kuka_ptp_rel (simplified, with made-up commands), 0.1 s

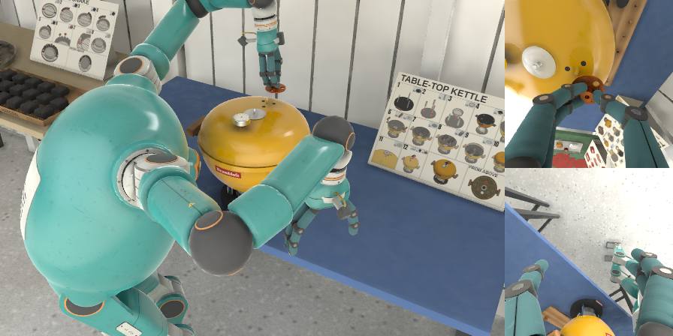R joints 107 110 -66 122 -66 96 35, 370 -368 253, -1 0 -100, -100 -9 1, 122, tips 0 -70 146, 12 69 146, -12 69 147. L joints 128 78 -67 113 -65 95 122, 438 168 337, 14 -11 -98, 59 81 -1, 8, tips 0 13 145, 12 -11 146, -12 -13 146. Torso joints 406. Base. Camera 21 -1119 987, 22 79 -57, 96 -27 -1

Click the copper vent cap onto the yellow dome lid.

R: PTP_REL {A1 -0.01, A2 -0.03, A3 -0.02, A4 -0.08, A5 -0.02, A6 0.00, A7 -0.06}
R: GRIP(122.1)
L: PTP_REL {A1 0.43, A2 -1.72, A3 -0.31, A4 -0.64, A5 -0.15, A6 0.08, A7 1.70}
L: GRIP(0.0)
